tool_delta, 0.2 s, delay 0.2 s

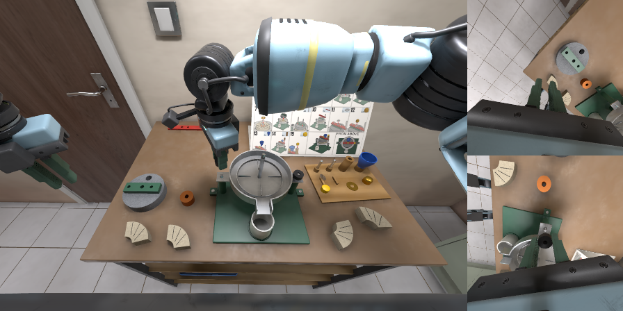R -34 312 277, 0 100 0, -42 0 91, 26. L -339 273 192, 0 100 0, 86 0 51, 15. Base. Head 0 47. Camera 474, 0 73 68, 100 0 0

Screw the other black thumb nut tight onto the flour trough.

R500500506500500500495 L500500499 B500500500 E500499
